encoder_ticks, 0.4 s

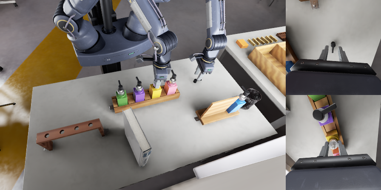R joints -60 63 -42 84 24 56 130, 461 70 130, 0 0 -100, -92 38 0, 30. L joints 31 39 16 98 -43 45 -98, 461 348 56, 0 0 -100, -94 34 0, 32. Torso joints 540. Base. Camera 826 -215 693, -48 28 -83, 44 90 5
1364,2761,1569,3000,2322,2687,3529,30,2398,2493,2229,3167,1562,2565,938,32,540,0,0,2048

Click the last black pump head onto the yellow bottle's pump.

1369,2758,1578,3002,2315,2682,3503,45,2398,2493,2229,3167,1562,2565,938,32,540,0,0,2048
